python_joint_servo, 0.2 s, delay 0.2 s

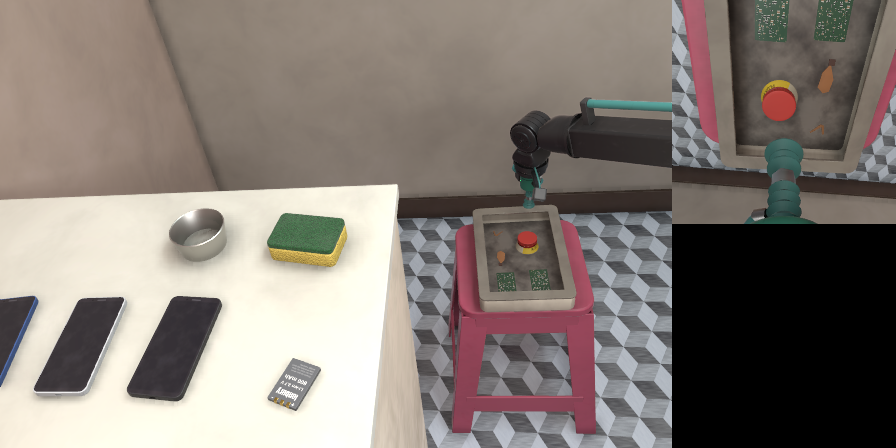R joints -32 74 208 208 0 -74 32, 781 455 612, 0 0 -100, 0 100 0, 40. Torso joints 555. Camera -210 936 1583, 75 -5 -66, -20 -97 -16
arm.servo_j([-0.556, 1.289, 0.208, 0.208, 0.001, -1.291, 0.556])
arm.gripper.move(0.040)
torso.move(0.555)

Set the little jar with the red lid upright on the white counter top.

arm.servo_j([-0.537, 1.223, 0.223, 0.223, 0.000, -1.223, 0.537])
